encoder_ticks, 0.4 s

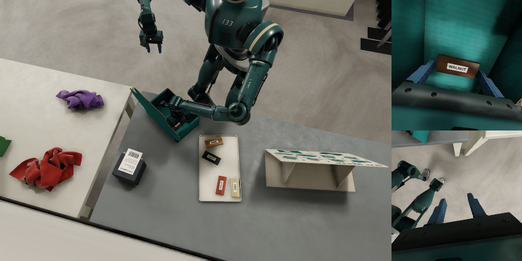R joints 48 63 -49 133 78 -104 17, 330 -248 182, 0 0 -100, 71 -70 0, 50. L joints 68 29 -95 89 71 -74 -22, 457 109 16, 0 -1 -100, -100 -8 0, 101. Torso joints 420. Base. Camera 776 663 1289, -26 -33 -91, -77 64 -1
2599,2762,1489,3559,2941,869,2236,50,2827,2373,965,3056,2854,1206,1798,101,420,0,0,2048

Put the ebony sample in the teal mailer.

2600,2762,1490,3560,2942,868,2237,50,2873,2392,975,3103,2889,1167,1812,101,420,0,0,2048
